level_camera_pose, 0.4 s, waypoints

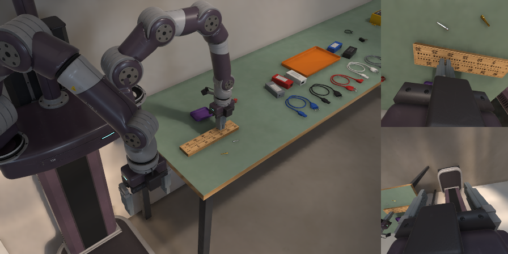R -103 685 529, 0 100 0, -78 0 -62, 94. L 127 922 1082, 1 100 0, -79 1 -61, 4. Camera 964, 0 65 76, 100 0 0
R474671382500600500422500438094 L532730520501600500421501439004

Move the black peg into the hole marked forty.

L532732520500600500422500438000
